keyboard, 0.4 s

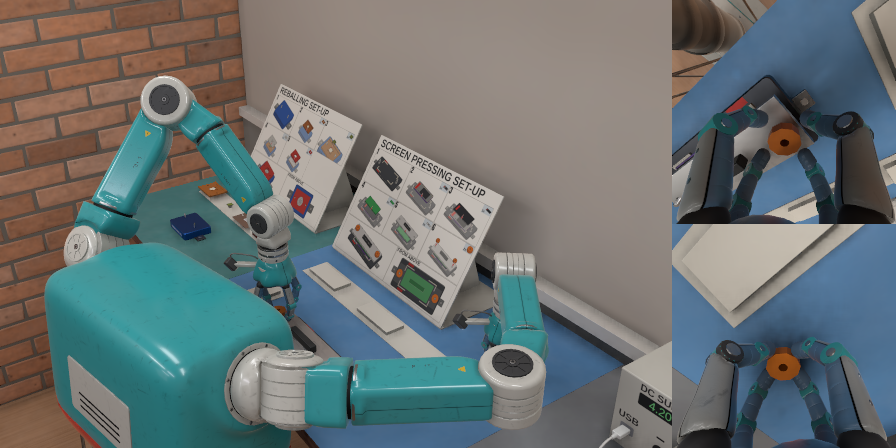R 292 922 1145, -1 100 0, 76 0 65, 27, tips 0 -20 123, 19 0 123, 0 20 123, -21 0 123. L -142 876 1289, 0 100 0, -63 0 78, 46, tips 0 30 123, 29 0 123, 0 -29 123, -29 0 123. Base. Camera 938, -1 47 88, 100 3 0

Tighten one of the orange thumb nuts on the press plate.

R> a21 r46 q8 x15
